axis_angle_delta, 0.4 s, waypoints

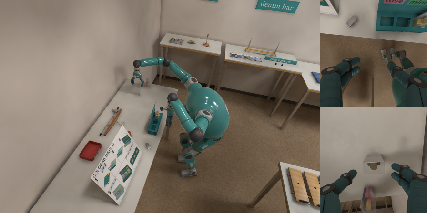R 600 -359 129, -1 0 -100, 89 -46 -1, 79, tips 0 -48 145, 12 49 147, -12 49 147. L 355 249 214, 0 0 -100, -31 -95 0, 61, tips 0 40 146, 12 -38 147, -12 -38 147. Base. Camera 581 1285 1307, -10 -74 -67, -99 9 6

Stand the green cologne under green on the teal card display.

right position: 0.0 0.1 -2.8; rotation: 0.09 -0.18 -0.98 0.5; gripper: 7.2; thumb: 0.0 0.4 0.0; index: 0.0 -0.7 0.0; middle: 0.0 -0.6 0.0
left position: 0.0 0.0 0.0; gripper: 6.2; thumb: 0.0 0.0 0.0; index: 0.0 0.0 0.0; middle: 0.0 0.0 0.0
base: 0.0 0.0 0.0
